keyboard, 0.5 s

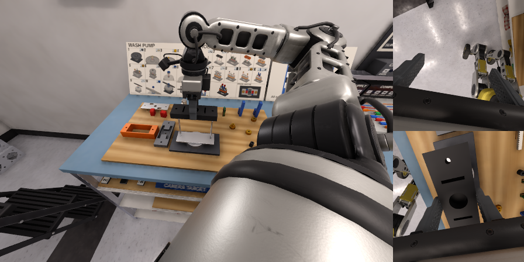R -7 253 353, 0 100 0, 10 0 99, 55. L -423 111 -207, 0 100 0, 63 0 77, 110. Base. Head -51 45. Camera 439, 0 70 71, 100 0 0

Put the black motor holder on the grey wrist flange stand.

R> d3 f13 w3 x10
